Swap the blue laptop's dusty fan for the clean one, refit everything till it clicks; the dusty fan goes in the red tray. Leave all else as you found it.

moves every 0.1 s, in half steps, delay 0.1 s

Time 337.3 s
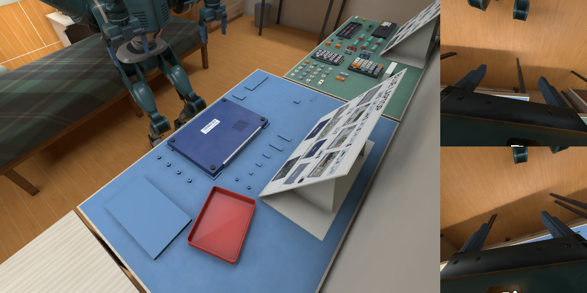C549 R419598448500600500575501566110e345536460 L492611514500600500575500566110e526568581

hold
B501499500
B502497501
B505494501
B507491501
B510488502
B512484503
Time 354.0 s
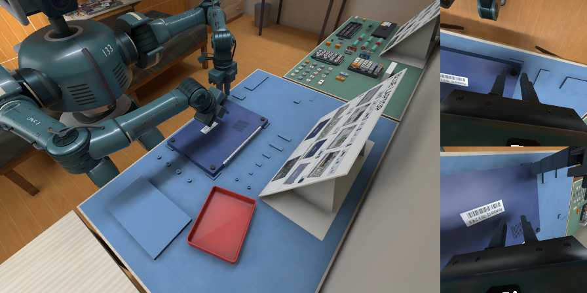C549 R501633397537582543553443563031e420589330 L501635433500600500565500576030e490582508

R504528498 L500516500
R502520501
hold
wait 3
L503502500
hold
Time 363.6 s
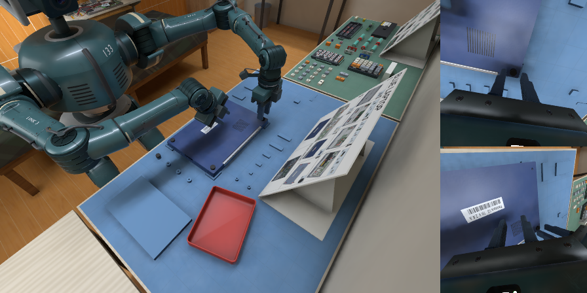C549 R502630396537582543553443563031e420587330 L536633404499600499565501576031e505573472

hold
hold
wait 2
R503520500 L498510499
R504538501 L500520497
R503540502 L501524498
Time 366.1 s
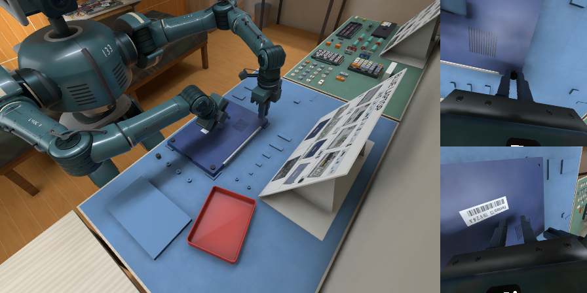C549 R502635396537582543553443563030e421589330 L534631402500600499565501576015e505572471

R464466461 L428486447e501480468
R442476434 L416492438e501482461
R428488422 L413498436e501484451
R423494419 L415500437
R423496416e416496425 L416498438
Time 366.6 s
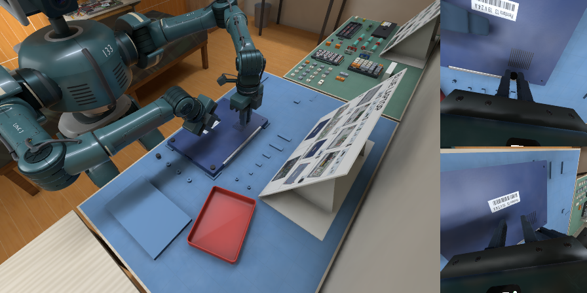C549 R489629383538582543553443563031e406587313 L514628387500600500565500576015e505567460

R421498415e410496433 L415500440
R421498415 L414500439
R420500416 L414502439499500502500
R421502415 L414502439e485488429
R423502416 L416502438e480486426
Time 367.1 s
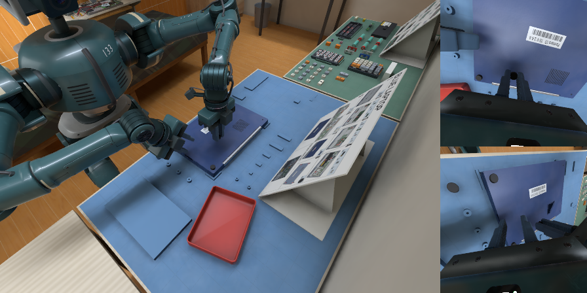C549 R468628361538582544553442562031e381588298 L491629371500600500565500576015e503564443

R421502415 L416502438e475490422
R421500415499500502500 L415508440e473498423
R423500416 L415514440e468502422
R430500426 L429520448
R446502442 L449526465
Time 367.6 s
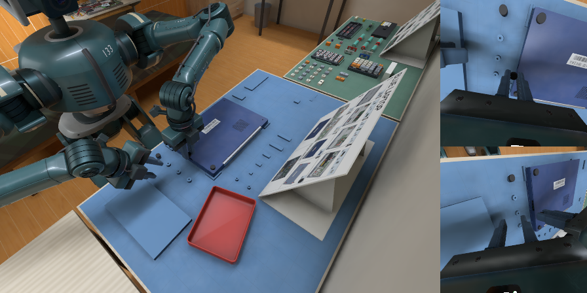C549 R448628339538582543553442562031e354589294 L469631356500600500565500576015e495564423

R467502463 L474524481
R486502485 L492514494
R498500496 L498504499
R500500500
hold
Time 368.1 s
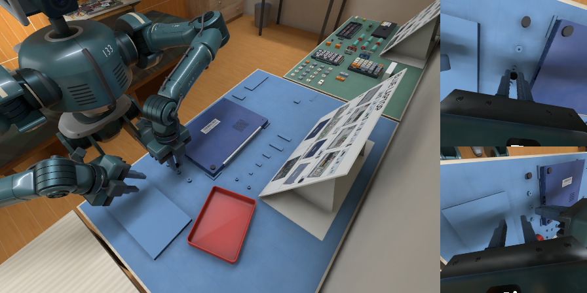C549 R441628333537582544553443562031e348589294 L464635352500600500565500576015e494565420

hold
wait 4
L500516500
L500530503
L500530503
L500518500
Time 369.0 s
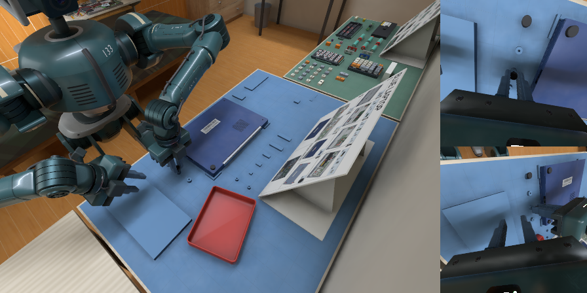C549 R441628333537582544553443562031e348589294 L464639352500600500565500576015e494568419

L498514499
L500516500
hold
L500504500
hold
hold
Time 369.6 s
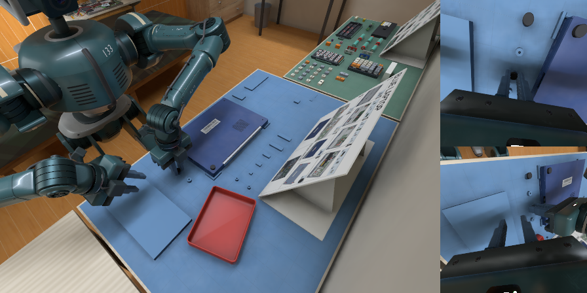C549 R441628333537582544553443562031e348589294 L464641352500600500565500576015e494569419

L500504500500500500515
hold
hold
hold
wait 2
L500492500
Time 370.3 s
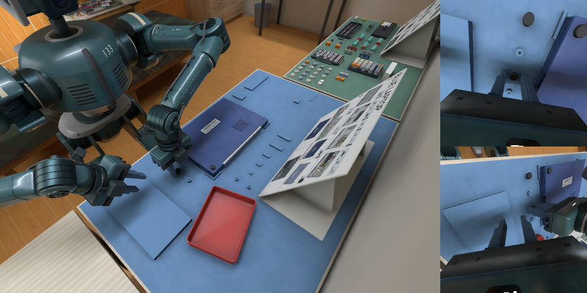C549 R441628333537582544553443562031e348589294 L464642352500600500565500576030e495569419

L500482500
L500470500e498480506
L500460500e495474504
R514496505495500504500 L505454506498500503500
R536488512488500509500 L514454515490500510500
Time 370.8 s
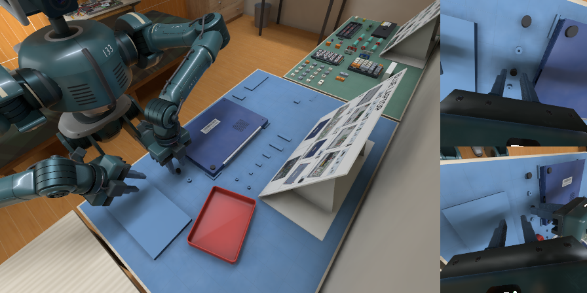C549 R442628333537582543553443563031e350589294 L464635352500600499565501576030e494565421

R563486522482500514500 L528462533484500515500
R583492529479500519500e628462512 L542474551477500518500
R595500533476500519500 L552486564476500519500
R597502534475500521500 L554494568476498522500e536532633
R597504534475500521500 L554498568476498522500e523536631
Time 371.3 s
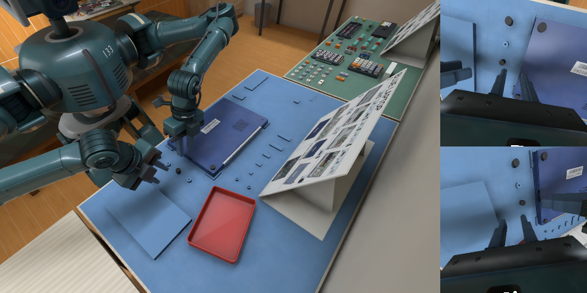C549 R461626339523593528560464571031e383580299 L473627364485597482563524574030e505569449

R597504534474500518500 L554500568477500521500e509538629
R595512533474500518500 L554502568476500519500
R593518532476500519500 L553502566476500519500
R580524527477500518500 L546506559480500517500
R553530519483500513500 L535512543485500514500
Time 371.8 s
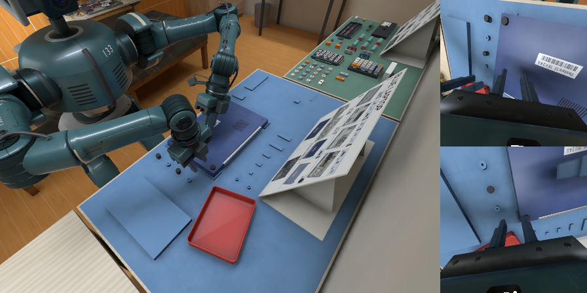C549 R486629348504600506565492576031e415576324 L488627382467586461556551565030e504580480

R527528507490500507500 L519512524491500508500
R510516500 L507506510
hold
hold
R500500500
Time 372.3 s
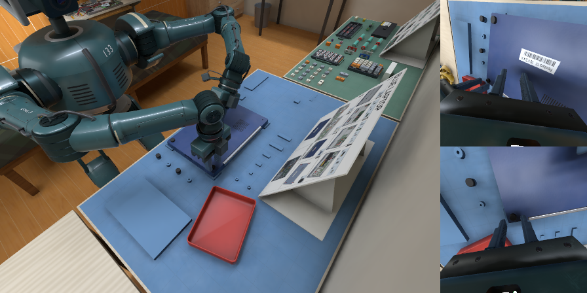C549 R492633349499600500565501576031e420577330 L491629386463582456553558562030e503583485

hold
hold
hold
R499510502 L498518499
R496520505 L497536498
R498522503 L498538496
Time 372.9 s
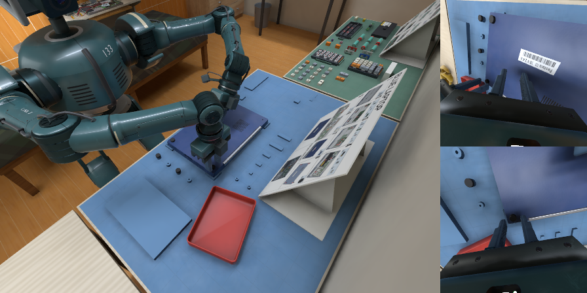C549 R491635350500600500565500576031e420578329 L491633386463582456553557562030e503584485

R499516502 L498526496
L498520499
R501506498
hold
hold
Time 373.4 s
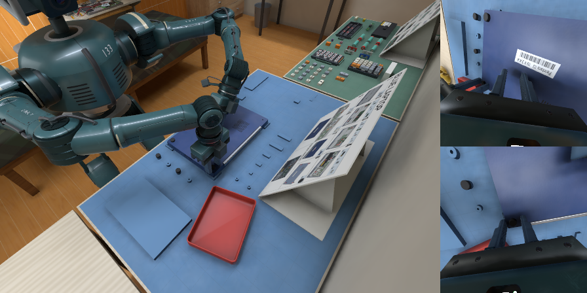C549 R491637350500600500565500576031e420579329 L491634386463582456554557562028e503584485

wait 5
R503502500500500500470
hold
hold
R501500498
hold
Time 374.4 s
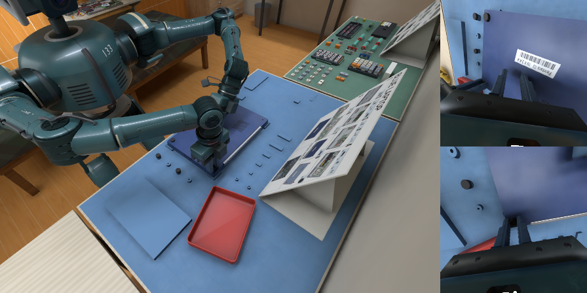C549 R491637350500600500565501576015e420579329 L491634386463582456554557562029e503584485

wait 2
R503496500
R503484500
R503466500
R489466494
R466476485
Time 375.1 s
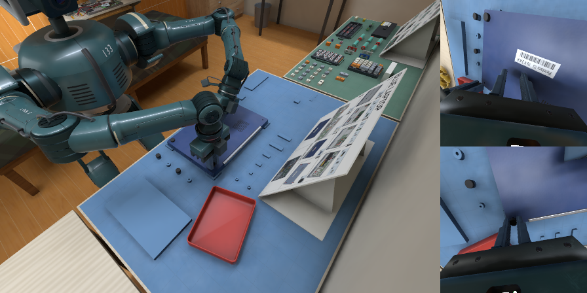C549 R490631350500600500565500576015e419577329 L491634386463582456554557562028e503584485

R443492476
R428504469
R431514469
R448522476
R471522489
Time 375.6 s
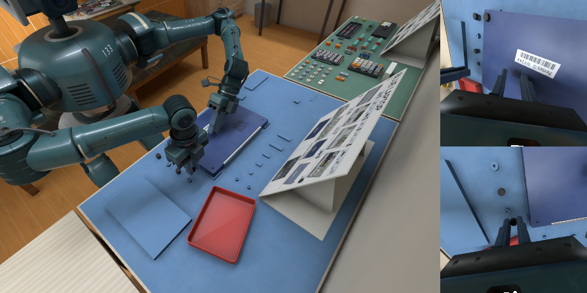C549 R474633343500600500565500576015e406575314 L491634386463582456554557562028e503584485

hold
hold
R501500498
hold
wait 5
R500520500
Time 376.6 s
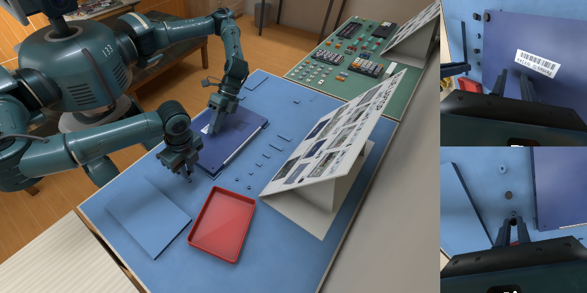C549 R473634343500600500565500576015e405576313 L491634386463582456554557562028e503584485

R500534500
R500532500
R502520501
R502516501
R501518498
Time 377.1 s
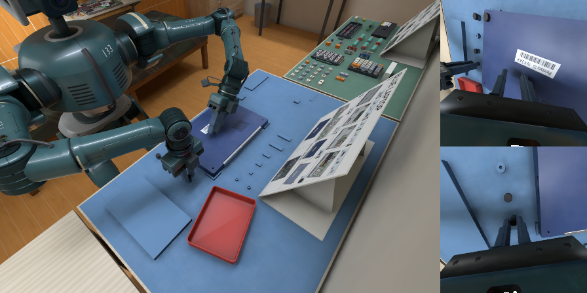C549 R473640343500600500565500576015e405579313 L491634386463582456554557562028e503584485

hold
hold
hold
hold
R501504498500500500515
hold
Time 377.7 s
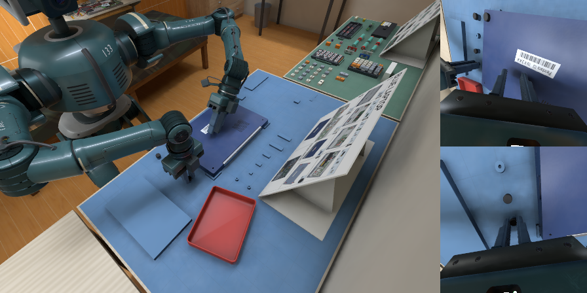C549 R473641343500600499565500576015e405580313 L491634386463582456554557562028e503584485

hold
hold
R502498501
R502488501
R502476501
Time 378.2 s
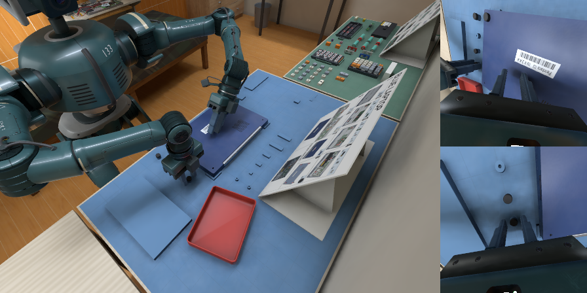C549 R473641343500600499565500576030e405579313 L491634386463582456554557562028e503584485

R496460509
R489452524
R479460552
R467476575e506476509
R459490589e509482512
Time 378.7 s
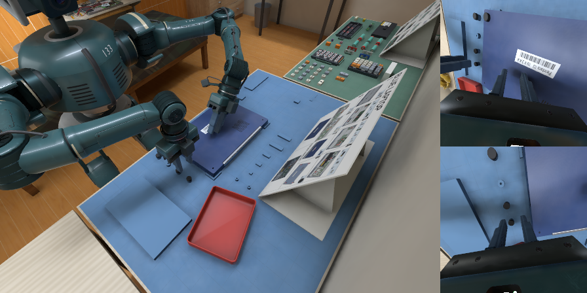C549 R468631353500600499565501576030e405573314 L491634386463582456554557562028e503584485

R459498592e514482518
R459504592502500501500
R460506587
R469510569
R480512547
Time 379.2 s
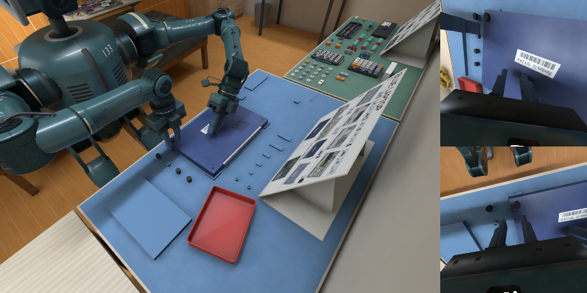C549 R458631376500600499565501576030e411571320 L491634386463582456554557562028e503584485

R491510523
hold
hold
hold
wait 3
R503514500
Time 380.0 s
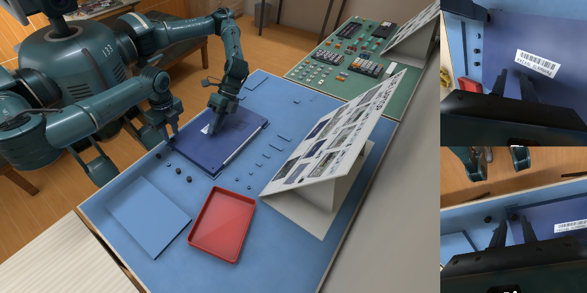C549 R457633379500600499565501576030e412571321 L491634386463582456554557562028e503584485

R504524501
R502526501
R500518500
R501510498
hold
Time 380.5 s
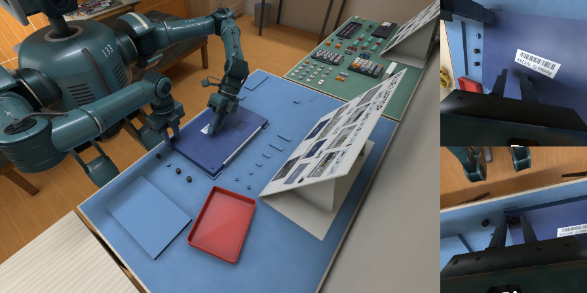C549 R457637379500600499565501576030e413574321 L491634386463582456554557562028e503584485

hold
hold
R500500500500500500470
hold
hold
hold
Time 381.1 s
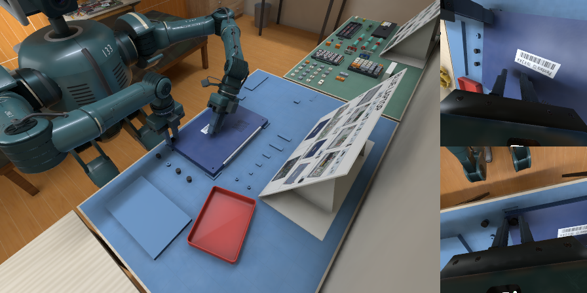C549 R457637379500600499565501576016e413573321 L491634386463582456554557562028e503584485

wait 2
R503500500
R503496500
R503486500
R503466500
R500466483 L498506499
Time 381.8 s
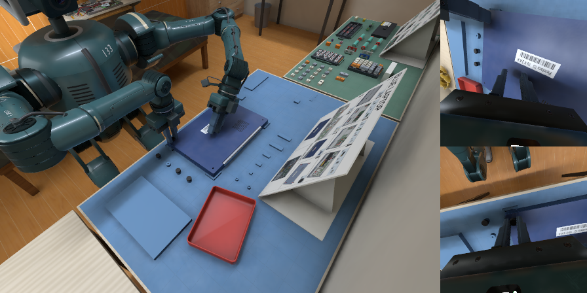C549 R457634379500600499565501576014e412572321 L491634386463582456554557562028e503584485

R498476456 L498486499
R496492432 L507466508
R492502417 L522454524e491484523
R491514421 L543464549e483490540
R494522441 L559480571e476500552
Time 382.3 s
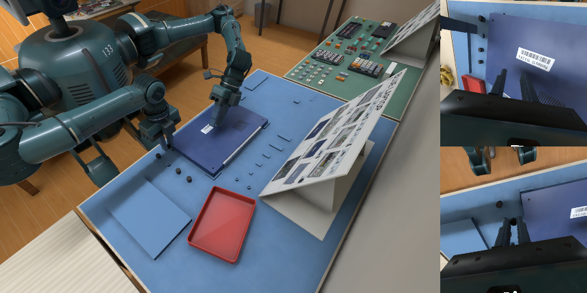C549 R455632362500600500565500576014e402572311 L495627391463582456553557562030e501582489

R498520466 L570492584e474504553
R498510486 L573498586
L573504586
L573508586
L563510576
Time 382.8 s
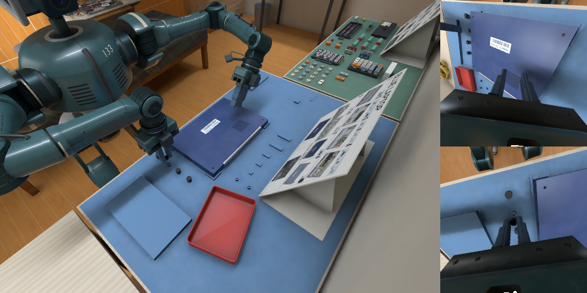C549 R455634358500600500565500576014e399573309 L515626413463581456553558562030e495584501

L546514556
L526516532
L510510513
hold
L500500500
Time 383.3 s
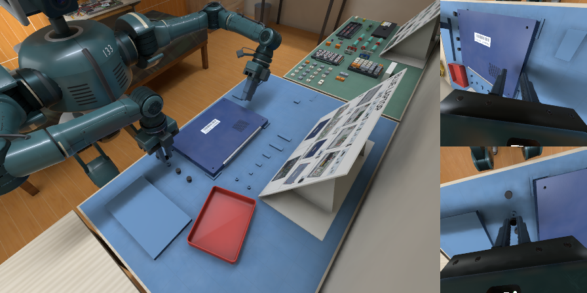C549 R455634358500600500565500576014e400573309 L521628421463582456553558562030e493585503

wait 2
R500516500
R499532502
R499530502
R500518503
R500514500
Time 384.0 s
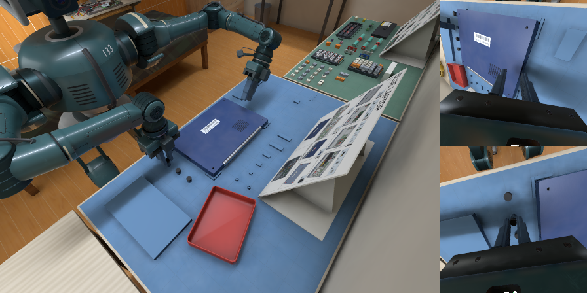C549 R455639358500600500565501576014e400576309 L521628421463582456553558562030e493585503

R500516500
R500512500
hold
hold
R500502500500500500516
hold
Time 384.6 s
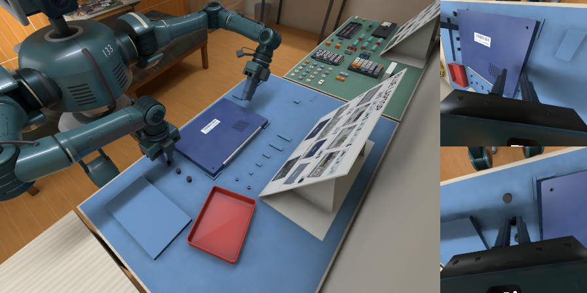C549 R455641358500600499565501576014e400577309 L521628421463582456553558562030e493585503

hold
hold
hold
hold
R500494500
R500484500
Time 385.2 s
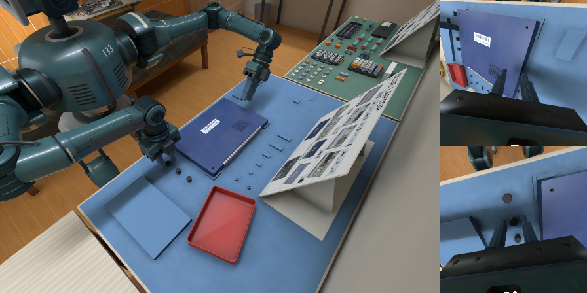C549 R455641358500600499565501576030e400577309 L521628421463582456553558562030e493585503

R503470502506500495500
R508460503518500486500
R518456506529500477500
R530454510537500470500
R546462512539500467500e456528472
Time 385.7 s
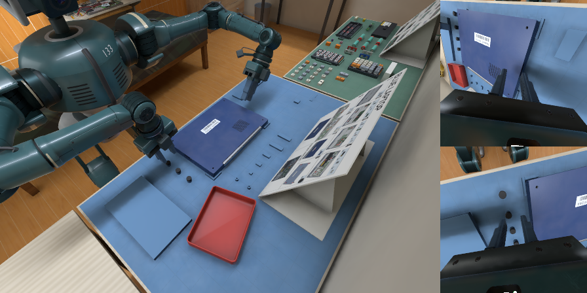C549 R458631360515597518563476574030e392578304 L521628421463582456553558562030e493585503

R560478510539500467500e465538479
R560492507536500472500 Le501498498
R546500504528500479500
R528500503516500485500 L500498500500500500500
R512504501
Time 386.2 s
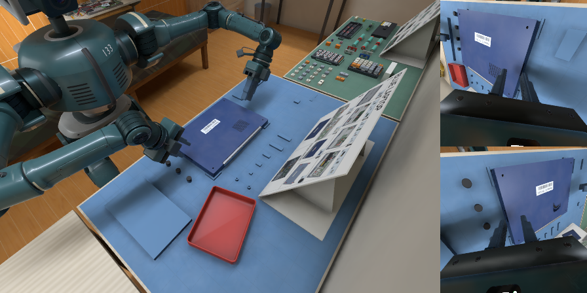C549 R471629361536583543554444563030e387587301 L521628421463582456553558562030e493585503

hold
hold
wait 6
R499500502
hold
R499500502
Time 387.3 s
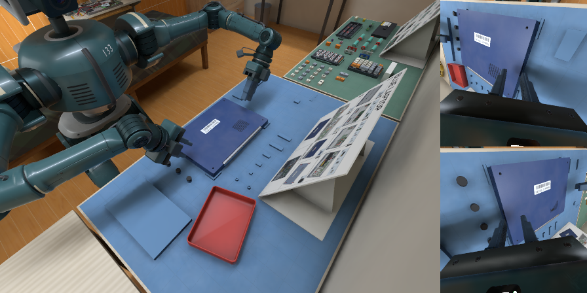C549 R471629361537582543553443563030e387587301 L521628421463582456553558562030e493585503

hold
hold
R503522502501500498500 L498520493
R505544506 L494538488
R507544508 L493540490
R505528506 L495528494
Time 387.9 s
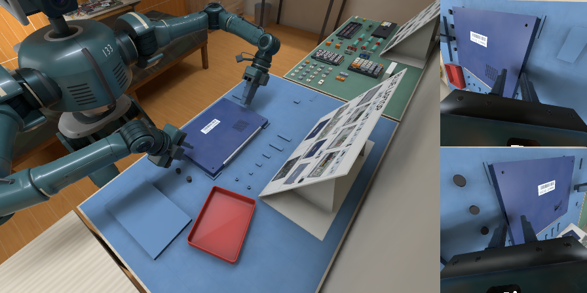C549 R472635362537582543553443563030e387591301 L520634420463582456553558562030e494586503

R506514509 L493516492
R508506509 L490506490
R508500509 L490500490
R507498508 L493498492
R504496505 L496496495
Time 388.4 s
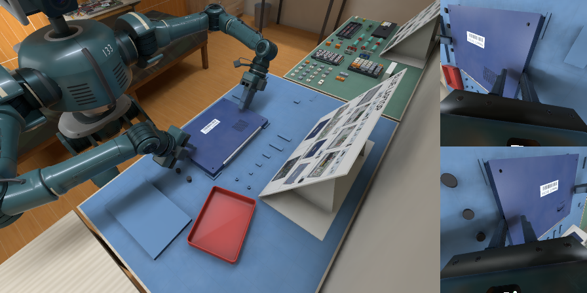C549 R474637364537582543553443563031e390592302 L519636418463582456553557562031e494586502

R502492504 L498492496
R502484504 L498486496
R500478500 L496480495
R493474490 L487474483
R482474477 L478472469
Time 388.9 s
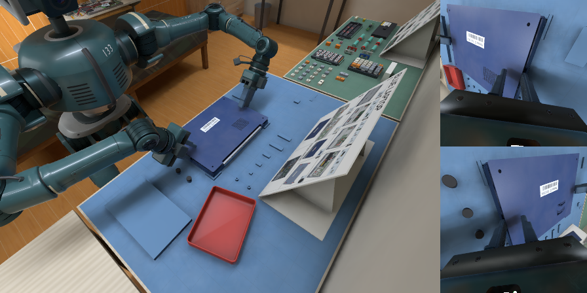C549 R473633363537582543553443563031e389590302 L518633417463582456553557562031e494585502

R466478455 L462476447
R452482437 L448482429
R443490426 L438488419e520488463
R441494424 L436492418
R443496426502500501500 L438494419
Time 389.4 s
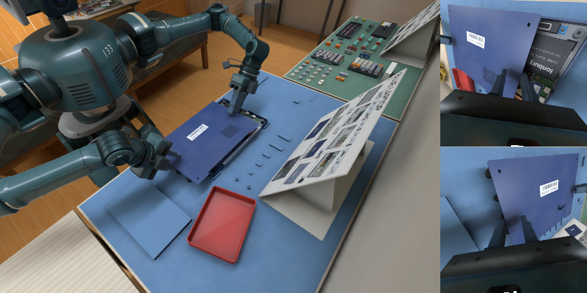C549 R461630347537582543553443563031e371590296 L505629400463582457554557563031e499583494

R443498426 L438496419
R444498424 L436498418
R444498424 L436498418e523486435
R443500426 L439498418
R443500426 L439496418
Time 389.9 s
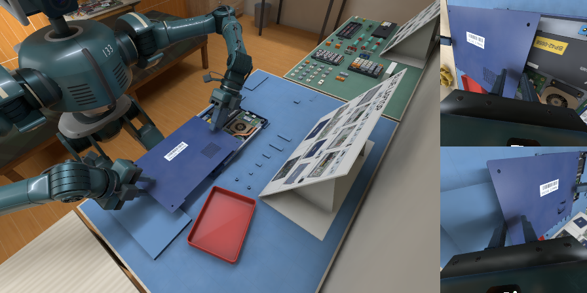C549 R445630327537582543553443562031e351591294 L490629380463583457553556563031e505581479

R443500426500500500500 L436498418
R444500424e440490508 L436498418
R443502426 L436500418496500502500
R443502426 L438500419e501486414
R443506426 L438504419
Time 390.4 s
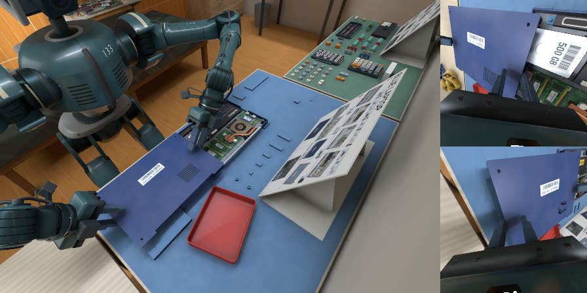C549 R429630306537582543554443563031e336590296 L474629360463582457553557563031e507579458

R443508426 L438506419
R445516427 L438514422
R450524433 L443520426
R464526451 L457524444
R479522472 L473520465
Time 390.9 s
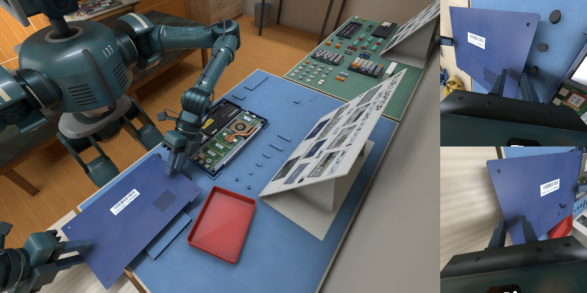C549 R415635288537582543553443562032e329591299 L460634342463582457553557563031e504579437

R492512491 L486512485
R498504499500500500500
hold
L498498496
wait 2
L497498498
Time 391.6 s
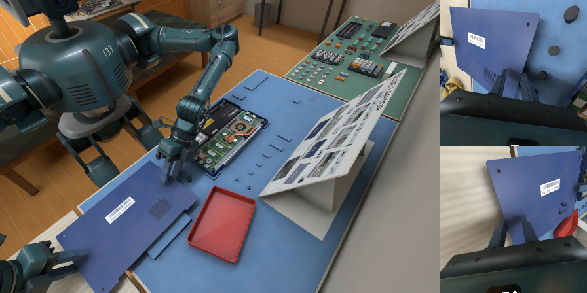C549 R414636286537582543554443563031e329591299 L459635340463582457553557563031e504580434

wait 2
R504508505 L497508498e500500497
R504518505 L497518498e500502497
R502520504 L497520498
R502514504 L498512499
R497504498 L504504505
R492498491 L509498512
